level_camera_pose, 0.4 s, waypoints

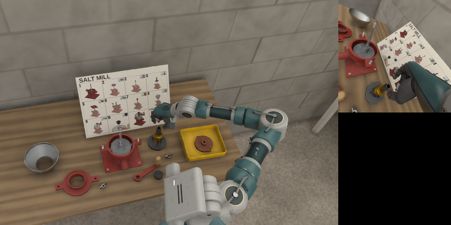R 81 1235 853, -3 100 2, -86 -3 52, 20, tips 15 22 124, 15 71 126, 6 43 74, -10 40 66, -21 39 59. Base. Camera 2153, 8 80 60, 100 -10 0
R520809463497600502414497552020t500500500i500500500m500500500r500500500l500500500 B500500500

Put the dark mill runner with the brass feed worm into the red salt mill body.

R520817463497600502414496552020t500499500
